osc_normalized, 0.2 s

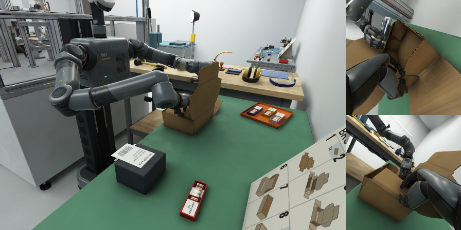R 606 -103 915, 4 40 -91, 6 91 40, 23, tips 18 39 118, 26 71 124, 6 87 124, -16 81 121. L 632 117 866, 45 -2 -89, 2 100 -1, 0, tips 17 -35 108, 24 -49 109, 6 -45 63, -14 -43 56. Base. Camera 908 -786 1275, -41 79 -44, 88 47 3

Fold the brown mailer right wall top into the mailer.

[0.001, 0.017, -0.087, -0.312, 0.019, -0.014, 0.41, 0.002, 0.012, 0.000, 0.000, 0.000, 0.000, 0.000, -0.020, 0.000, 0.001, -0.007, 0.000, 0.000, 0.000, 0.000, 0.000, 0.000, 0.000, 0.99, 0.000, 0.000, 0.000, 0.000, 0.000, 0.000, 0.000, 0.000, 0.000, 0.000, 0.000, 0.000, 0.000, 0.000, -0.004]
